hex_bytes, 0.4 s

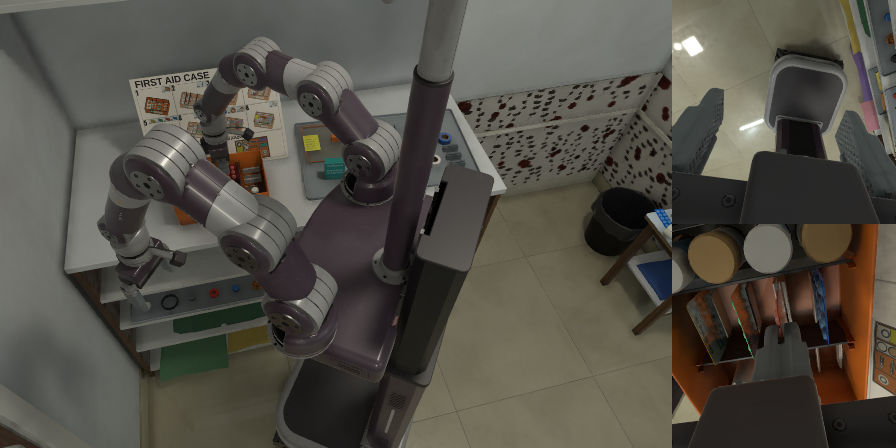R -303 1070 1011, 1 100 0, -22 0 97, 3. L -374 956 554, 0 100 0, 36 0 93, 94. Base. Camera 1168, 2 80 61, 100 -2 0

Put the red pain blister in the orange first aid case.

7FE7FF876800800800FFF800800800800800800000800800800
